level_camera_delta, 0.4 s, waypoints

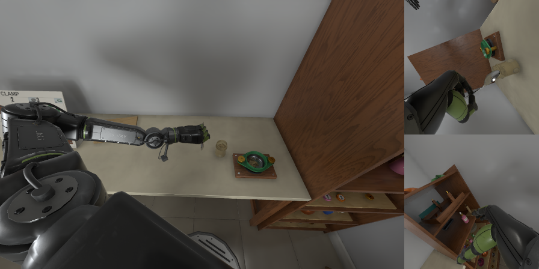R 488 190 -137, -2 37 93, 100 -6 5, 96, tips 15 -12 123, 21 106 124, 4 106 125, -13 107 122, -28 104 102. L 9 445 435, 49 32 81, -87 10 48, 0, tips 19 -39 105, 19 -51 107, 6 -45 63, -10 -43 56, -22 -42 50. Base. Head 29 47. Camera 621, 0 73 68, 100 0 0

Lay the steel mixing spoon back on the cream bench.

R500500500500500500500t500500500 L476512508475475498500t500490494i502508495m500501500r500500500l500500500 B500500500
